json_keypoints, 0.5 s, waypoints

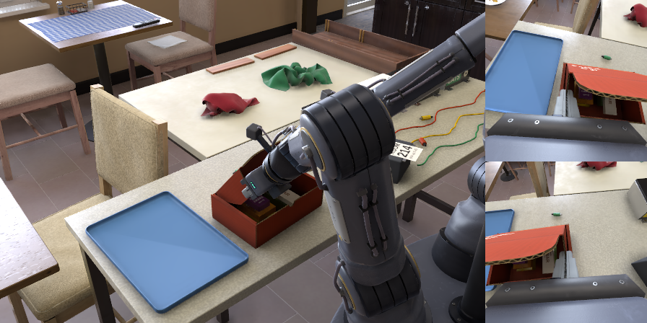R 433 -14 140, 65 5 -76, 5 -100 -3, 1. L 415 189 140, 65 5 -75, 12 -99 3, 1. Base. Camera -290 736 776, 68 -51 -53, -62 -79 -3
{"right": {"points": [354.8, -21.0, 230.4, 432.4, -3.8, 139.9, 433.5, -25.1, 139.3]}, "left": {"points": [336.5, 182.9, 230.6, 416.3, 178.8, 140.4, 413.7, 200.0, 139.7]}, "base": [0.0, 0.0, 0.000]}

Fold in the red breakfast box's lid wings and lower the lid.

{"right": {"points": [355.4, -20.7, 230.1, 431.8, -4.6, 138.4, 432.6, -25.1, 137.8]}, "left": {"points": [337.4, 182.9, 230.4, 419.9, 147.3, 140.3, 409.1, 231.4, 137.1]}}
